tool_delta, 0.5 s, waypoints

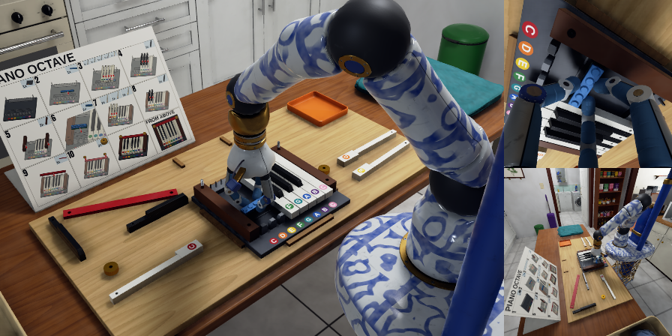R -9 701 844, 3 100 6, -64 -3 77, 18, tips 0 -19 147, 13 9 146, -14 9 146. Base. Camera 765, -1 59 81, 100 2 0

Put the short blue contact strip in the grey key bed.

R500499515500500500485t500508497i499496499m501496499 B500500500
